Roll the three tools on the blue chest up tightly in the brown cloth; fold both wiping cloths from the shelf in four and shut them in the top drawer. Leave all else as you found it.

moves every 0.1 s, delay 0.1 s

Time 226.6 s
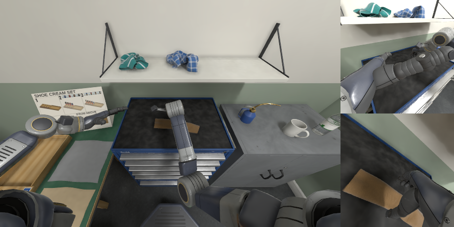C546 R507636366500600502515498599084t515497624i521596626m504596625r487597622l473596607e523623272 L444606329566575496475517405096t622498533i526359599m504347602r483357599l460377585e376575234 E500546

R500513499
R500512499
R501513499
R501511499
hold
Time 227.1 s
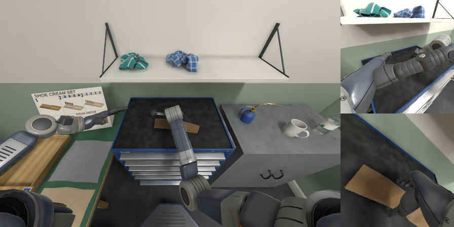C546 R506644366500600502515498599084t515497624i521596626m504596625r487597622l473596607e525625270 L444606329566575496475517405096t622498533i526359599m504347602r483357599l460377585e376575234 E500546

hold
hold
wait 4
Rt500509500i500493500m500492500r500494500l500493503
Rt500513500i500489500m500488500r500489500l500489503
Rt500513500i500489500m500488500r500489500l500488502
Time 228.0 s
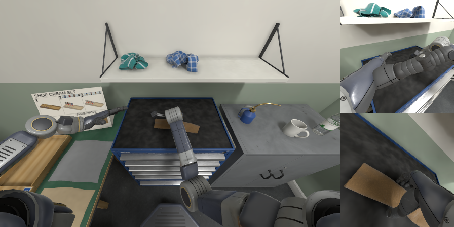C546 R506644366500600502515498599071t515504624i521590626m504590625r487592622l473589609e525625270 L444606329566575496475517405096t622498533i526359599m504347602r483357599l460377585e376575234 E500546

Rt500512500i500489500m500488500r500489500l499490500
R502499499t500512500i500489500m500488500r500489500l499494499
Rt500511500i500488500m500488500r500488500l499492499
Rt499501500i500488500m500488500r500488499l500489500
Rt499499500i500487500m500501500r500487499l500489500
